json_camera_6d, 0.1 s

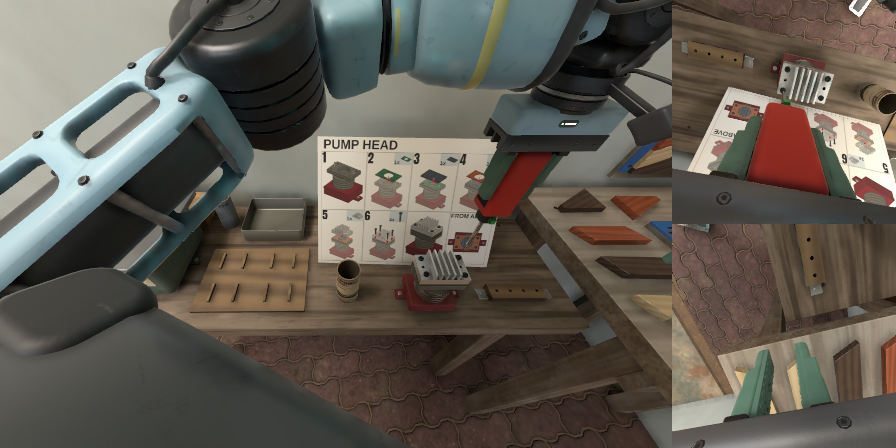R 499 60 340, -1 68 74, 1 -74 68, 22. L 243 -50 344, 0 68 73, -100 0 1, 42. Base. Head 24 47. Camera 1297, 0 -68 -73
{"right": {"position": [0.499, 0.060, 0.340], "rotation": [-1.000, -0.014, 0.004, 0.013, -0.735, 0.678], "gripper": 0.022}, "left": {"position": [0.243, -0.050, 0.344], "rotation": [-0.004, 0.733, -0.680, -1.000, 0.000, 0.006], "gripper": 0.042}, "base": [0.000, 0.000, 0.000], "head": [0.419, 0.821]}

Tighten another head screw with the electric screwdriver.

{"right": {"position": [0.499, 0.060, 0.339], "rotation": [-1.000, -0.015, 0.004, 0.014, -0.736, 0.677], "gripper": 0.022}, "left": {"position": [0.243, -0.049, 0.351], "rotation": [-0.004, 0.735, -0.678, -1.000, 0.001, 0.006], "gripper": 0.032}, "base": [0.000, 0.000, 0.000], "head": [0.418, 0.820]}
